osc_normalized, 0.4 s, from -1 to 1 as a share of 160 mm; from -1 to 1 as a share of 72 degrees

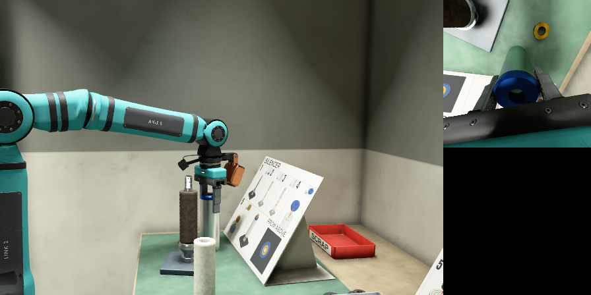R 557 231 954, 0 0 -100, -42 91 0, 58. Camera 396 -983 1268, 16 98 -11, 99 -16 1

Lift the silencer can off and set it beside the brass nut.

[0.003, 0.002, -0.007, 0.003, 0.000, -0.001, -0.46]
